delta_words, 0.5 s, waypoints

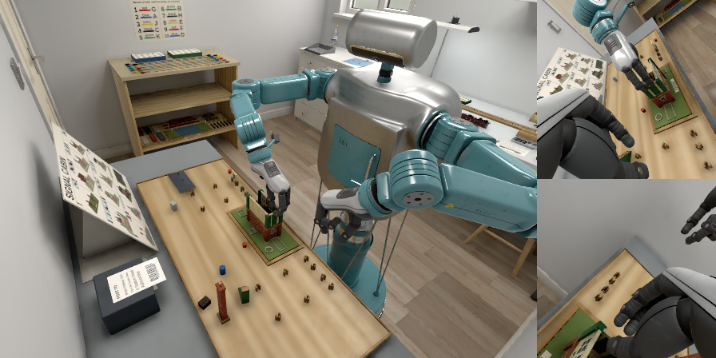R 42 538 608, 1 100 -2, 58 -2 -82, 13, tips 15 33 124, 21 61 125, 4 61 125. L 153 447 430, 0 100 0, 80 0 -60, 12, tips 15 -27 125, 15 -66 126, 7 -43 74. Base. Camera 680, 2 59 81, 100 -4 0

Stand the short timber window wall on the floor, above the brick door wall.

R left 19 up 21 away 36 cw 10 open 3t500498500i500501500m500501500 L right 0 tipaway 0 close 1t500500500i500500500m500500499
